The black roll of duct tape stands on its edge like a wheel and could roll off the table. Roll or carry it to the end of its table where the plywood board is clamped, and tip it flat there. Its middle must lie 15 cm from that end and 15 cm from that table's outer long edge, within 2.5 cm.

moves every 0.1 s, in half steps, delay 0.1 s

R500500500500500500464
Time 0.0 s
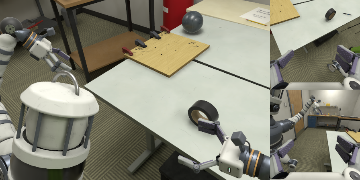C540 R527629345419514557557497582120e548630251 L425617433563577506524488404120e356623398

R506506513499502497500
R517512531497506490500
R531524557493512483500
R543532578490520475500
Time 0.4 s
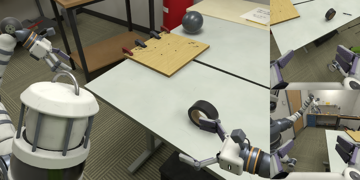C540 R530631350422519559560496580115e548629255 L425617433563577506524489404120e356623398

R550536594486524472500
R556538602486528468500
R561540606486528466500
R563540604486528466500
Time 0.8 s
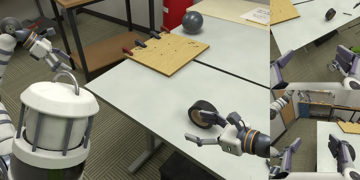C540 R540638368436538567570491571084e548623269 L425617433563577507524489404120e356623398

R566538603486528466500
R566536603486530466500e475484595
R563532594488528468500
R558528584489524471500
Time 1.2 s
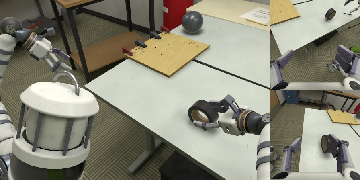C540 R552645386457555571577483561084e544620287 L425617433563577507524489404120e356623398

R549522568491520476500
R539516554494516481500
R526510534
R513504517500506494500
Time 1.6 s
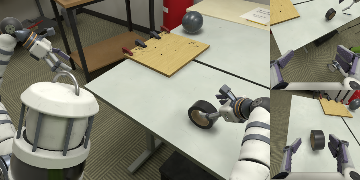C540 R560649396470563571580476555084e538621300 L425617433563577507524489404120e356623398

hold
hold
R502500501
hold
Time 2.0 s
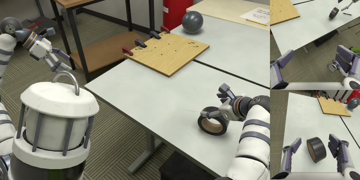C540 R561649397472563572581475554084e538621301 L425617433563577506524488404120e356623398

R504502501498500499500
R511510499494502492500
R517520500489502483500
R523530500483502475500
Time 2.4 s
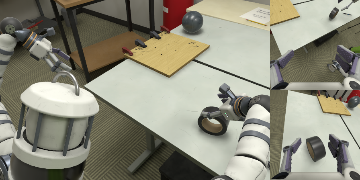C540 R562651397475567570580473554084e537621302 L425617433563577506524488404120e356623398

R524536504481502470500
R520538509480502468500
R514536513483502471500
R507542522488502479500
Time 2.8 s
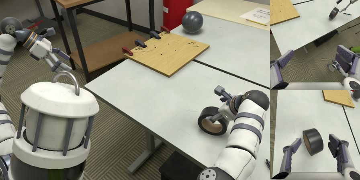C540 R566657398489578561575466557084e533621309 L425617433563577506524489404120e356623398

R503546527493502489500
R498544529
R498530523
R497516514
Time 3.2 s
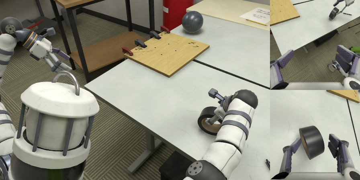C540 R566665402493581558574465558084e529628316 L425617433563577506524489404120e356623398

R500506506
hold
hold
R500500500499500497500
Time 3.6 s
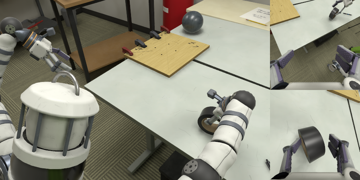C540 R566666403493581559574464558084e528629317 L425617433563577506524488404120e356623398

R501498498497496490500
R501496496494494481500
R502496494488490473500
R503496492486488468500
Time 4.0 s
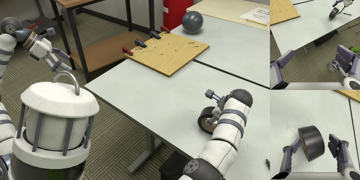C540 R567665403500583555568459561084e528625316 L425617433563577506524488404120e356623398

R502496494485486465500
R502496494486488468500
R501496496490490473500
R501498496492492480500
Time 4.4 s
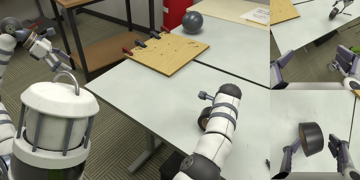C540 R567665402513587548553453571084e526620315 L425617433563577506524488404120e356623398

hold
R500498500498498495500
R500500500
hold
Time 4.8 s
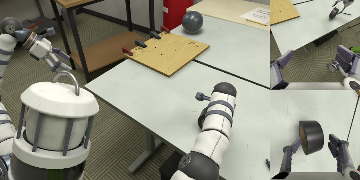C540 R567664401517587546549452573084e525619315 L425617433563577506524488404120e356623398

hold
hold
R500500500500500500460
R500500500500500500460
R500500500500500500460
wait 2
R500500500500500500460
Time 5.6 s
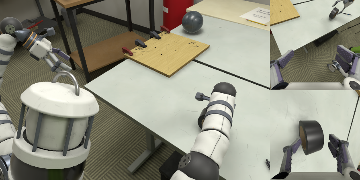C540 R567664401517587546549452573073e525618315 L425617433563577506524488404120e356623398

R500500500500500500460
R500498500500500500490
R498490499502498501490
R496474501504494499490
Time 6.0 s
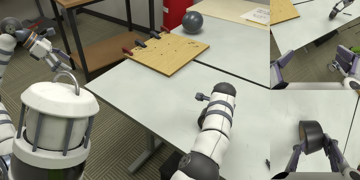C540 R567665401517587546549452573050e526618315 L425617433563577506524488404120e356623398

R490458505509488499500
R482452509511482499500
R477456511511482499500
R475468510509484499500e510490484
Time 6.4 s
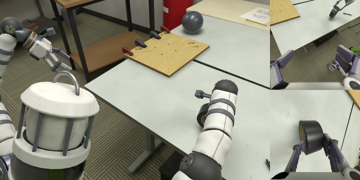C540 R565658402513584552543448574050e526615313 L425617433563577506524488404120e356623398

R480480508507488498500e510492484
hold
R496496501502498501500
hold
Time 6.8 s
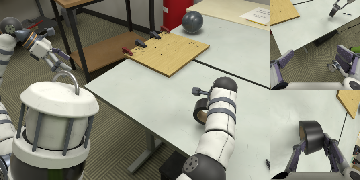C540 R562654404510582556537445575050e527614311 L425617433563577506524488404120e356623398

hold
R488500504502496501500 L511500499504506499460
R475500510506492500500 L521500501508514501460
R460500518509486499500 L533508503515526501460
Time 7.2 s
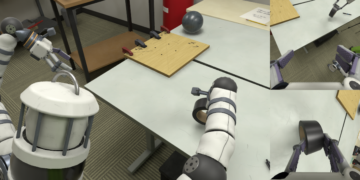C540 R560655405509582557536444574050e527614310 L427617433563577506520491403120e357622398

R450498521511482498500 L536516506519532500500
R440500526513478498500 L537526509523536500460
R435498528515474499500 L537528511523536500471
R431498529517472500500 L538532511523538500500
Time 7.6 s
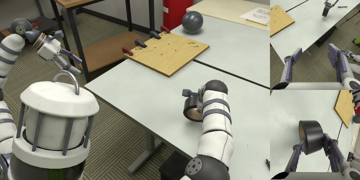C540 R550655410503576564525437574050e528612308 L434621435564577502498504400080e359622400

R429498528518472498500 L538532513523538500500
R429500528518472498500 L536532512523538500500
R429498528518472498500 L534532512525538500500
R429500528517472500500 L534534512525538500500
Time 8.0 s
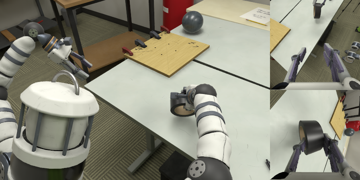C540 R537654415492569572511429569050e529613308 L441627437564577498474519405056e363622402

R428500530517472500500 L534534512523538500500
R428500530517472500500 L533534514523538502500
R431500529518472498500 L533534514523536502500
R431500529518474498500e503534516 L533536514523536500500
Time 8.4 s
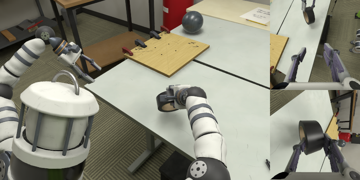C540 R523655422480561577498422562050e529617310 L447634439562578494451532419056e367622404

R431500529518474498500 L533534514523538500500
R429500528517474500500 L531536513525538500500
R431498529518472498500 L534534512525538500500
R431500529518472498500 L531536513523536500500
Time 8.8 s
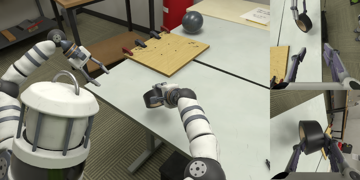C540 R510655427467553578486416552050e529623315 L454641441560579491433543439056e372622407

R431498529518474498500 L533534514523538502500
R434500526517476500500 L531536513523538502500
R441498524515478499500 L531534513523536502500
R449500520513480498500 L528532512523532500500
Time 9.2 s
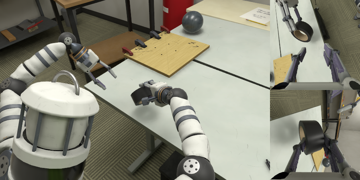C540 R498655433456546577477411540050e525630321 L460647444557581487421550464056e379623409

R456500518511482499500 L526528511519528500500
R464500513508488501500 L523524508515524499500
R473498510506492500500 L519520507511518499500
R483500507504496499500
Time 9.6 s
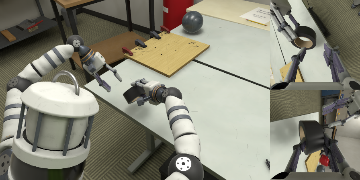C540 R491655436449542575474409533050e521634325 L464652445555582487417553483056e383624411

L504504501504504501500
hold
R501498498
hold
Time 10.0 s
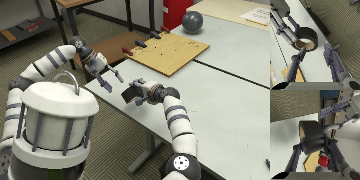C540 R490655436448542575473409532050e520635326 L465653446555583487416553486056e384623411

hold
L510518495
L522536491e500504500
L532556488
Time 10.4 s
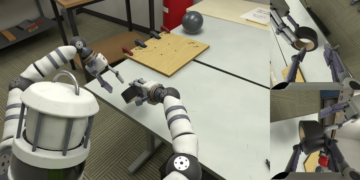C540 R490655436448542575473409532050e520635326 L466656445555583487416553486056e384624411

L536558487
L536556489
L532546492
L525534496
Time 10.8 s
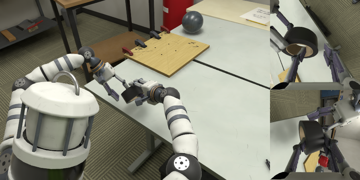C540 R490655436448542575473409532050e520635326 L473666443554583487416553486056e386626412

L518526496
L510514497
L504506499
hold
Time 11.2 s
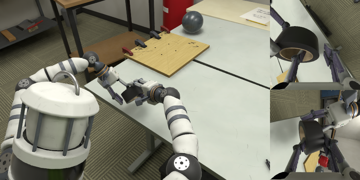C540 R490655436448542575473409532050e520635326 L475669442555583487416553486056e388628413

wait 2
L498500499500498500460
L498500499500498500460
L500500500502500501460
hold
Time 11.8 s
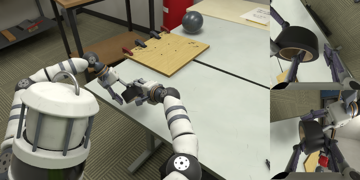C540 R490655436448542575473409532050e520635326 L475669442555583488417553485056e387628413

hold
L500500500500500500460
L498500499500500500476
hold
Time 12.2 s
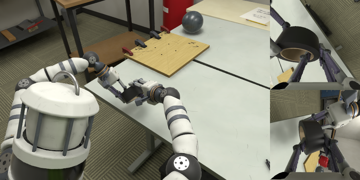C540 R490655436448542575473409532050e520635326 L475669442555583488416553486022e387627413

hold
hold
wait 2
R502498501500500500530
hold
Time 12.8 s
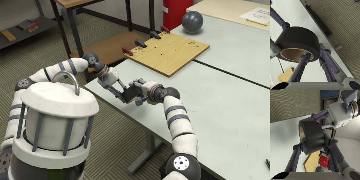C540 R490655436448542575473409532050e520635326 L475669442555583488417554487022e387628413

hold
hold
R501498498
hold
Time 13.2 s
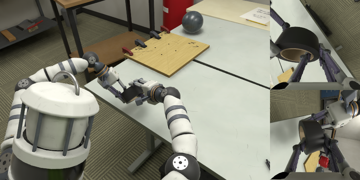C540 R490655436448542575473409532065e520635326 L475670442555583488416553486022e387628413

hold
hold
R508494488 L495498509502500501500
R525480464 L487502525507502505500
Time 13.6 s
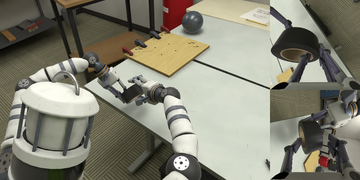C540 R490655436448542575473409532080e520635325 L475670443554583488416553486021e388627413

R546464440 L477504547514504509500
R558452423e572468426 L471504564523506514500
R557448420e565470423 L467500577530506519500
R551448427e551476431 L465498583535506521500
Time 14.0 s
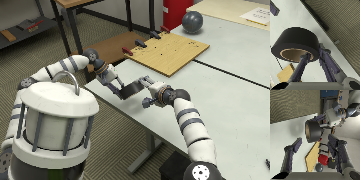C540 R500647423449541575473409532080e533629312 L470670453547588496412547495021e391627413

R542458439 L465498588537506521500
R533464452 L465498589537508521500
R521478469 L467498590535508523500
R509488486 L467500590536508523500
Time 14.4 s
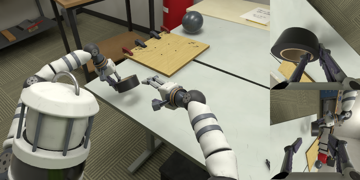C540 R506640413449541575473409532080e538625303 L464670470535593514406534509021e398625413

L467502588536506523500e537494498
R500500500 L468504586536506523500e533498497
L469506583535508521500e527510501
L473512577535508521500e523522506
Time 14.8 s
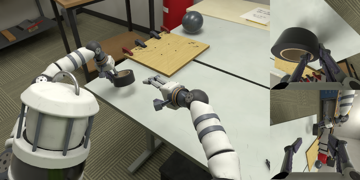C540 R506639413448542575473409532080e538625303 L459671486523591533403517519021e405626413

R500500500 L476520568531506519500
L481524555528506516500
L486528542523506512500
L490534528518504510500
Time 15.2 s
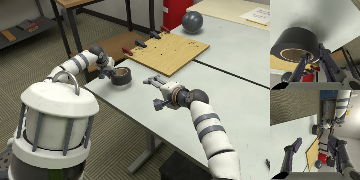C540 R507639413448542575473409532080e538625303 L455676497515586549403502525021e407630413

L496534518511502506500
L499530508
L499520504
hold
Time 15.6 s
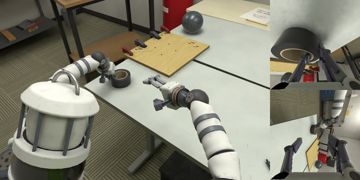C540 R506639413448542575473409532080e538625303 L454681499513584553403499526021e407632414

hold
hold
L500504500500500500539
hold
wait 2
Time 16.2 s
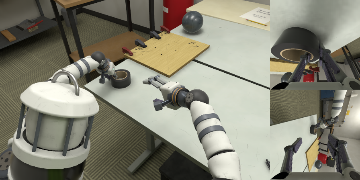C540 R506639413448542575473409532080e538625303 L454681499513584553403499526022e407633414

hold
hold
L499498497
L497484490
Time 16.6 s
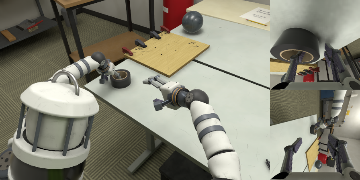C540 R506639413448542575473409532080e538625303 L454682499513584553403498526061e407633414

L494466481
L493442470
L492426463
L492414461
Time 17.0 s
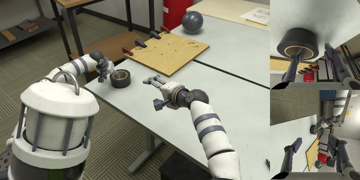C540 R506639413448542575473409532080e538625303 L453675495513584553403498526061e401627413

L492412463
L494418468
L494428475
L496442482
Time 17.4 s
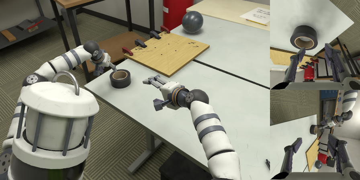C540 R506639413448541575473409532080e538625303 L452659489513584553403499526061e396620411

L498456489
L498474493
hold
hold
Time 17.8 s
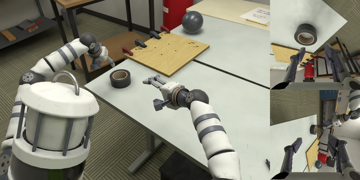C540 R506639413448542575473409532080e538625303 L451652487513584553403499526061e396618410

hold
hold
hold
hold
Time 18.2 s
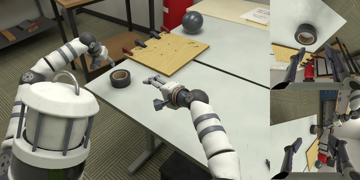C540 R506639413448542575473409532080e538625303 L451651486513584553403499526061e396618410

hold
hold
hold
hold
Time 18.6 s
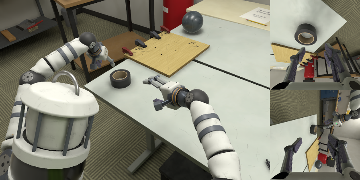C540 R506639413448542575473409532080e538625303 L451652486513584553403499526061e396618410

done
